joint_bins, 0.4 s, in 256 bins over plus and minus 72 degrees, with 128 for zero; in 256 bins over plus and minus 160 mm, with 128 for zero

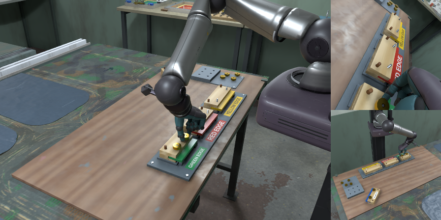R joints 4 79 60 111 97 -95 9, 353 155 58, 0 0 -100, 6 -100 0, 9, tips 15 30 124, 15 64 125, 7 44 71, -10 40 63, -21 39 56. Torso joints 779. Base. Camera -96 808 602, 55 -67 -50, -77 -64 1

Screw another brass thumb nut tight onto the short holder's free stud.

130 129 129 122 137 128 139 0 128 123 130 127 131 130 128 128 125 128 128 126 127 128 126 128 128 128 128
